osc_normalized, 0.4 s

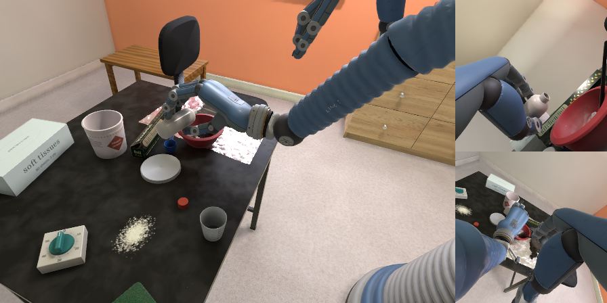R 654 17 362, 0 0 -100, 100 0 0, 154, tips 26 -17 196, 37 167 199, 7 168 200, -22 168 194. L 1015 122 134, 77 23 -60, -63 13 -76, 42, tips 28 -40 198, 37 -107 200, 7 -107 199, -22 -102 193. Camera 626 638 551, 32 -70 -64, -89 -46 5

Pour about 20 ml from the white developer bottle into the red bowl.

[0.000, 0.000, 0.000, 0.000, 0.000, 0.000, -1.00, 0.000, 0.000, 0.000, 0.000, 0.000, 0.000, 0.000, 0.000, 0.000, 0.000, 0.000, 0.000, -0.003, -0.004, 0.001, 0.054, -0.011, -0.009, 0.65, 0.000, 0.000, 0.000, 0.000, 0.000, 0.000, 0.000, 0.000, 0.000, 0.000, 0.000, 0.000]
